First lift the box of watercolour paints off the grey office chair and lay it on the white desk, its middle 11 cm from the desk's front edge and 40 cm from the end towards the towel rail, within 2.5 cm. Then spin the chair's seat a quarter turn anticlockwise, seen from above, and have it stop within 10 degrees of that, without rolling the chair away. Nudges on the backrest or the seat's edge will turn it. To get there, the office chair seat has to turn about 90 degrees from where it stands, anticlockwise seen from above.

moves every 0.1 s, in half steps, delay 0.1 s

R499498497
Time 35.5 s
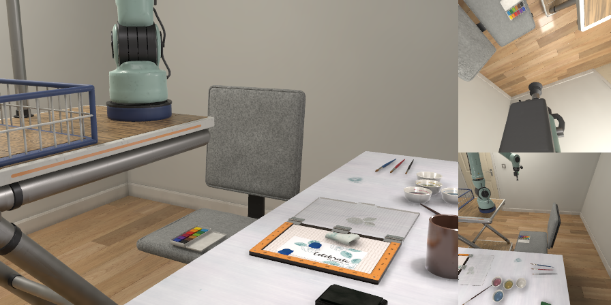C513 R430492683492600505430498429040e437404594

R507512504504492500500
R519534512508478502500
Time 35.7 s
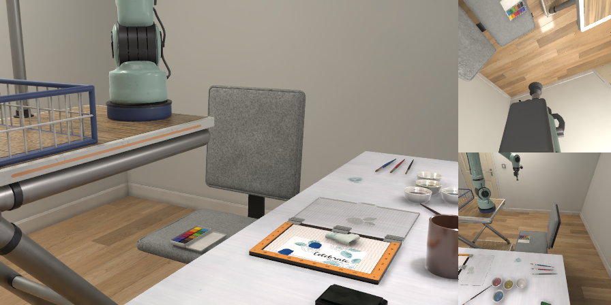C513 R430492683492600506431499428040e437404594

R528548515513470502500
R532552516515466501500
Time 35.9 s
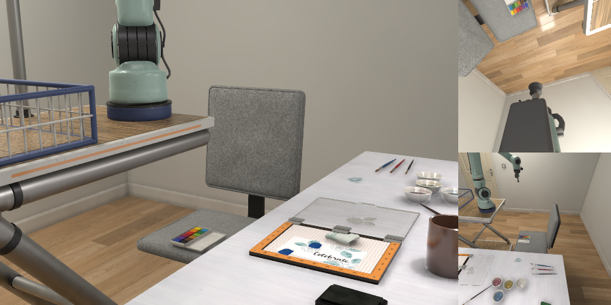C513 R433497684491599509438501421040e437404596

R530552516515466501500
R530554516516468499500
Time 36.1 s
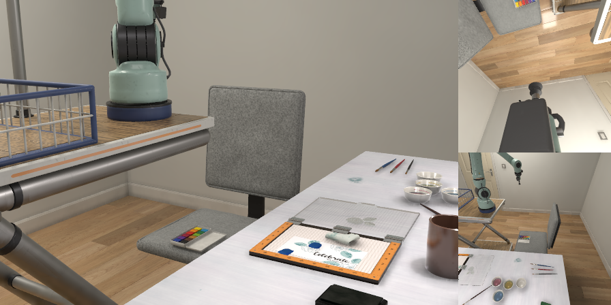C513 R436503686489599513449506414040e437405599

R531554514520468497500
R530554511521468495500
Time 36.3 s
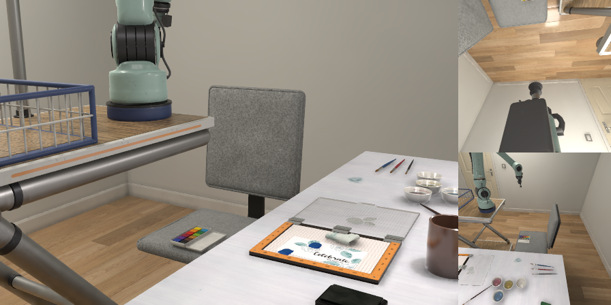C513 R440509688487598518460511409040e437405604

R529552510519468494500
R529552513520470492500
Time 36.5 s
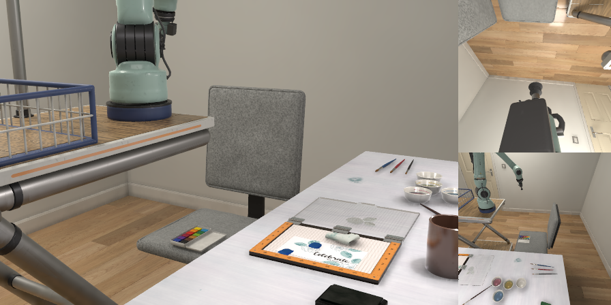C513 R443515690487596524472519406040e437406608

R529554510522472489500
R527554509521472486500
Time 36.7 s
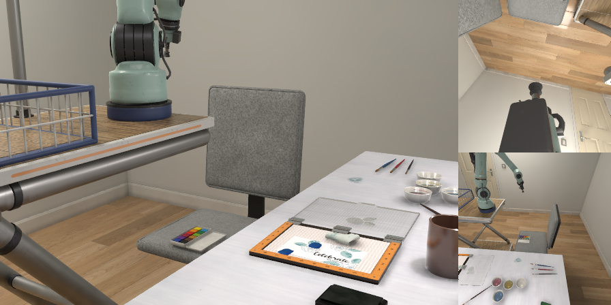C513 R447522691487595529483527405040e438407613

R527556509518472482500
R527558509517472480500
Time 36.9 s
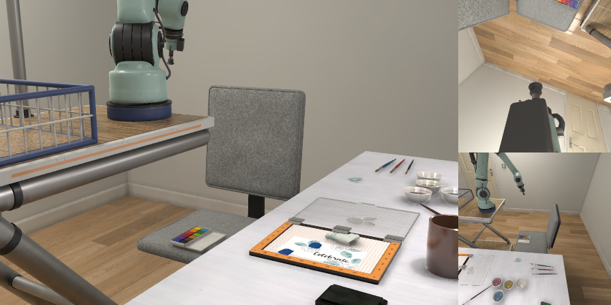C513 R450528693489593535495535406040e439408618

R525560508517474480500
R524564506515474479500
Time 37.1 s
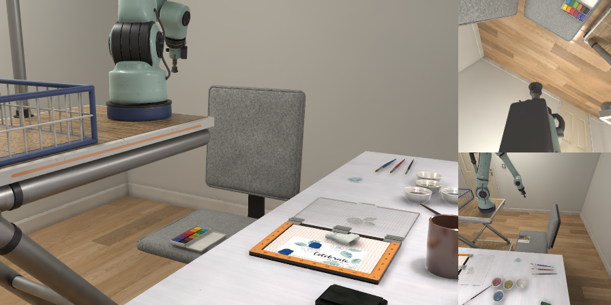C513 R453535694492591540508541409040e442410624

R525570504514474478500
R524578501514474478500
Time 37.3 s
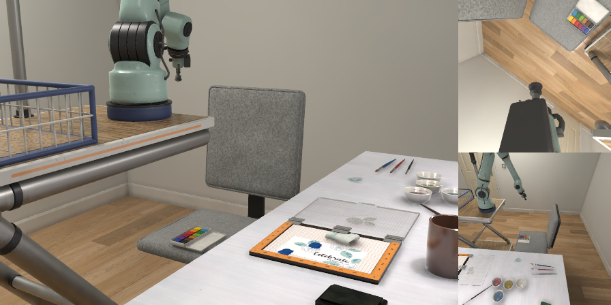C513 R456542695496589545520544413040e447413631

R525584499514472478500
R525590495509472478500
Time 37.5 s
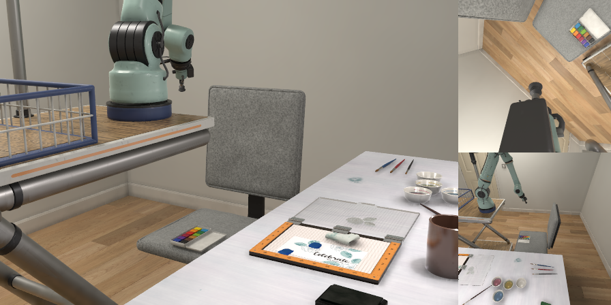C513 R458552695498587549533546418040e452418639

R522596491506472479500
R523602487502472479500
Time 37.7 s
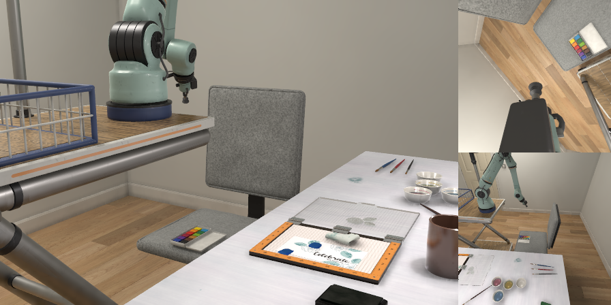C513 R461562694500586551546545424040e458426649

R523604482498472479500
R519604481494472481500e507598582
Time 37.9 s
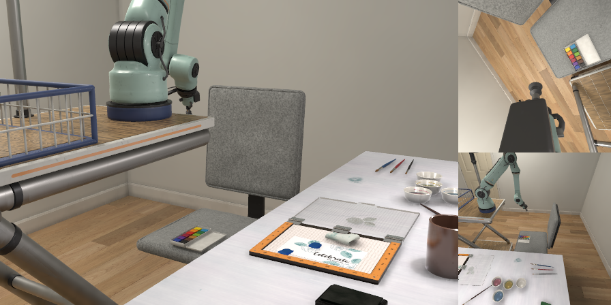C513 R464574693501586551558541429040e462435659

R517604480489474483500e500598574
R516602477486476484500e496598565
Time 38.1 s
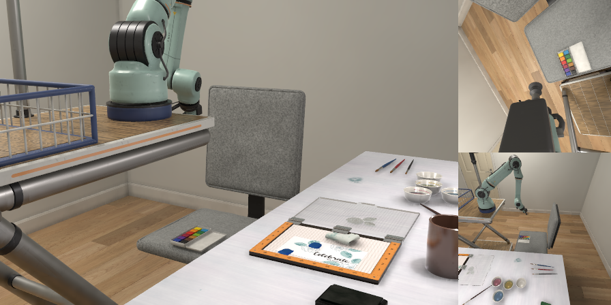C513 R466586691502587549567535435040e463446668

R515602474482474486500
R515602474480474487500
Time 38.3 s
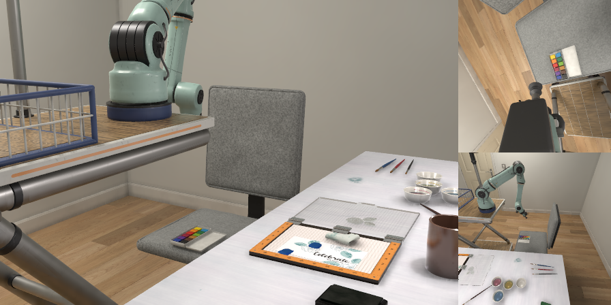C513 R468598688503590543575527440040e463457675

R515602472479476489500
R516600470477476493500
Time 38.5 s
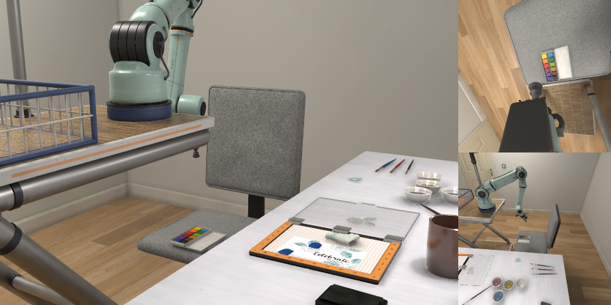C513 R470610686503593536582518446040e462468681

R516600470476476494500
R514602469476476494500
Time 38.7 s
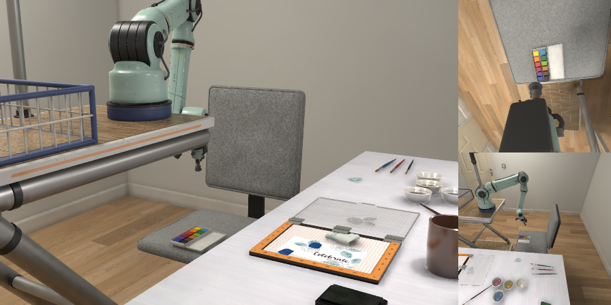C513 R472621683502596528587512453040e461479685

R514600469476474494500
R514600469477474497500
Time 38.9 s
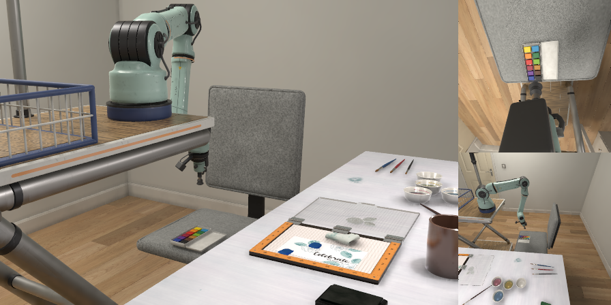C513 R473633679502598519592506461040e460490688

R514596469480476499500
R515590472482478500500
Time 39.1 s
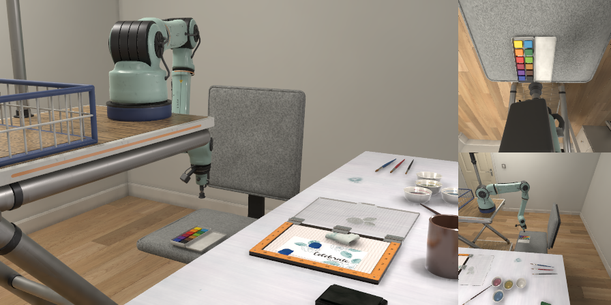C513 R475644676501599511595502470040e459501690

R511574479485482499500
R509556482489486499500
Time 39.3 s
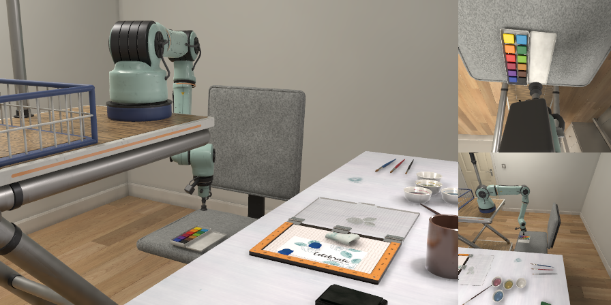C513 R477654673500600504597501477040e459512690

R504532488496490500500
R500512496
